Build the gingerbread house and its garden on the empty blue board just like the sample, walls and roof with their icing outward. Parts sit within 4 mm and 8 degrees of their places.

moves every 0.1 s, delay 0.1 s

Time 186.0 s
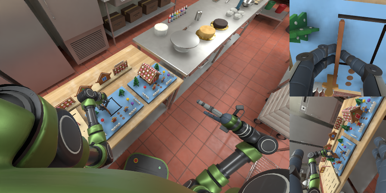C559 R570632316444536574560580506126t500425646i512574647m488574647e547656227 L421710355494600495568508573001t500510645i512492647m488492646e446656266

L500508498t500485493m500511494
Lt500489495i500510496m500509496
Lt500496499i500503499m500503499
L500500499t500501500i500499500m500499500
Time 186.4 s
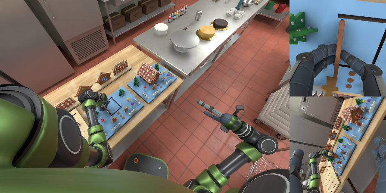C559 R570632316444536574560580506126t500425646i512574647m488574647e547656227 L421713355494600495568508573002t500511645i512492647m488492646e447656265

Lt500502500i500498500m500498500
Lt500503500i500497500m500497500
Lm500497500
Lt500502500m500498500
Lt500501500i500497500
L500499499m500499500
Li500498499
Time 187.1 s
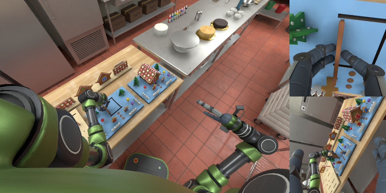C559 R570632316444536574560580506126t500425646i512574647m488574647e547656227 L421713355494600495568508573010t500515645i512488647m488487646e447656265

hold
hold
Lm500499500
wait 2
Lt500506500i500494500m500494500
hold
Lt500505500
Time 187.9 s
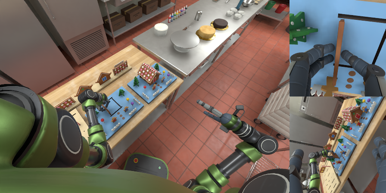C559 R570632316444536574560580506126t500425646i512574647m488574647e547656227 L421713355494600495568508573014t500516645i512485646m488485646e447656265

hold
L500493499
L500483499
L496471499500498500500
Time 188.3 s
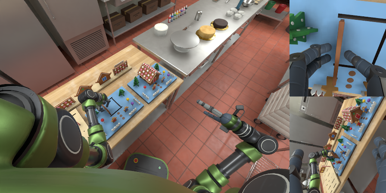C559 R570632316444536574560580506126t500425646i512574647m488574647e547656227 L421712355494600495568508573024t500521646i512480646m488480646e447656265

L489462499500495499500
L477457496500490498500
L462456493499485496500
L449460488499480495500
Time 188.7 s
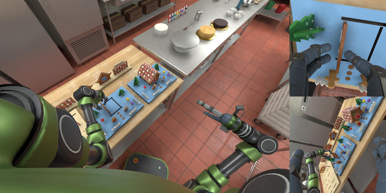C559 R570632316444536574560580507126t500425646i512574647m488574647e547656227 L418702355495600495564507576024t500521646i512480646m488480646e446656267

L439467483499476493500
L433477478499473492500
L429487473499471492500
L426495470500470492500
